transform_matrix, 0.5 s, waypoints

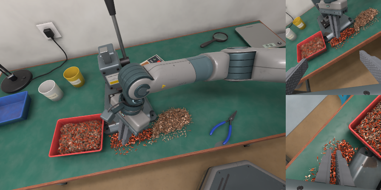R 676 129 818, 9 39 -92, 97 -22 0, 11. L 545 310 979, 54 -54 -65, -83 -46 -31, 128. Camera 490 178 1324, 39 -40 -83, -81 -57 -11
right matrix: 0.204 0.975 0.092 0.676 0.892 -0.223 0.392 0.129 0.403 0.002 -0.915 0.818; gripper: 0.011
left matrix: 0.128 -0.834 0.537 0.545 -0.707 -0.456 -0.541 0.310 0.696 -0.310 -0.647 0.979; gripper: 0.128

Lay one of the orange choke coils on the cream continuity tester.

right matrix: 0.181 0.980 0.086 0.686 0.901 -0.200 0.385 0.180 0.394 0.008 -0.919 0.795
left matrix: 0.126 -0.834 0.538 0.545 -0.707 -0.456 -0.541 0.309 0.696 -0.312 -0.647 0.979
